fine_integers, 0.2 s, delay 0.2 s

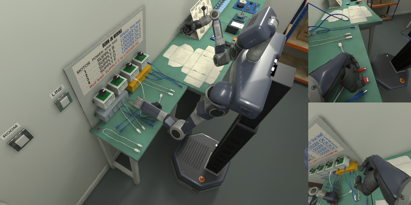R 489 -324 372, 11 87 -48, 93 -26 -26, 6, tips 17 32 106, 18 63 108, 6 43 74, -10 40 66, -21 39 60. L 400 133 19, -49 7 -87, -14 98 16, 8, tips 17 -31 107, 18 -64 108, 7 -43 74, -10 -40 66, -22 -39 60. Base. Camera 70 819 1216, 28 -51 -81, -86 -51 2
48898,-32350,37224,-18337,-11856,-8388,629,1699,3170,10600,1781,6255,10774,648,4343,7371,-984,3993,6610,-2149,3865,5998,40020,13283,1937,2382,-26224,-1632,783,1723,-3071,10663,1758,-6390,10792,668,-4317,7365,-1015,-3990,6612,-2179,-3872,5981,0,0,0

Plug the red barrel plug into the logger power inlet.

48874,-32358,37234,-18332,-11855,-8389,676,1708,3164,10601,1812,6297,10850,642,4370,7340,-988,3984,6607,-2126,3863,5998,39983,13099,1619,2157,-26244,-1660,803,1644,-3083,10668,1751,-6386,10782,666,-4324,7382,-1026,-4020,6560,-2152,-3870,5977,21,7,-1
